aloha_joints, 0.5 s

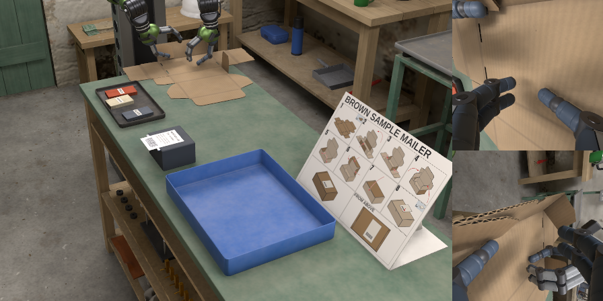R joints -4 1 92 15 -91 -82, 473 -52 915, 5 82 -58, 3 58 82, 74, tips 0 -46 145, 12 45 147, -12 45 147. L joints -17 19 70 -6 -84 -76, 569 6 880, 4 -57 -82, 10 82 -57, 27, tips 0 22 145, 12 -23 147, -12 -23 147. Torso joints 753. Base. Camera 2643 -863 1878, -76 37 -54, 44 90 0
[-0.293, 0.323, 1.214, -0.108, -1.473, -1.324, 0.22, 0.000, 0.022, 0.145, 0.012, -0.023, 0.147, -0.012, -0.023, 0.147, -0.072, 0.013, 1.610, 0.255, -1.586, -1.435, 0.58, 0.000, -0.046, 0.145, 0.012, 0.045, 0.147, -0.012, 0.045, 0.147, 0.753, 0.000, 0.000, 0.000]

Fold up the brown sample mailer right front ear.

[-0.290, 0.325, 1.183, -0.106, -1.446, -1.325, 0.49, 0.000, 0.056, 0.147, 0.012, -0.024, 0.146, -0.012, -0.023, 0.146, 0.043, 0.060, 1.582, 0.261, -1.638, -1.538, 0.59, 0.000, -0.046, 0.146, 0.012, 0.046, 0.147, -0.012, 0.045, 0.147, 0.752, 0.000, 0.000, 0.000]
